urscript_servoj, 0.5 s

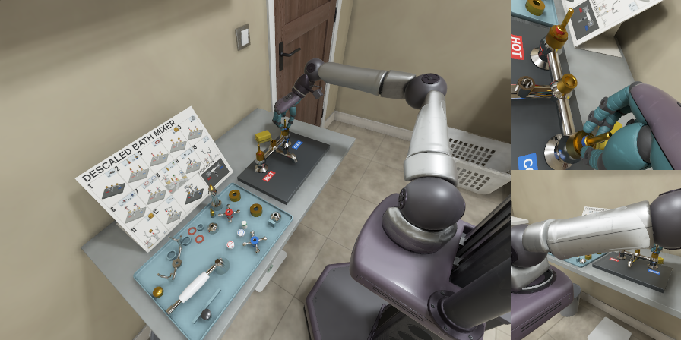R joints 68 74 84 71 -42 67 -59, 593 -199 934, 2 0 -100, 59 81 2, 11, tips 14 32 125, 24 60 126, 6 55 119, -10 40 66, -21 39 60. Torso joints 632. Base. Camera 121 470 1504, 50 -50 -71, -76 -64 -9
servoj([1.1925, 1.2994, 1.4709, 1.2430, -0.7380, 1.1687, -1.0282])
rq_move(225)
set_thumb([0.014, 0.032, 0.125])
set_index([0.024, 0.060, 0.126])
set_middle([0.006, 0.055, 0.119])
set_ring([-0.010, 0.040, 0.066])
set_little([-0.021, 0.039, 0.060])
set_torso([0.632])
set_base([0.000, 0.000, 0.0000])

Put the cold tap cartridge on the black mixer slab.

servoj([1.1934, 1.3163, 1.4511, 1.2443, -0.7486, 1.1673, -1.0350])
rq_move(255)
set_thumb([0.016, 0.048, 0.119])
set_index([0.023, 0.052, 0.122])
set_middle([0.006, 0.059, 0.123])
set_ring([-0.010, 0.040, 0.063])
set_little([-0.020, 0.039, 0.057])
set_torso([0.631])
set_base([0.000, 0.000, -0.0003])
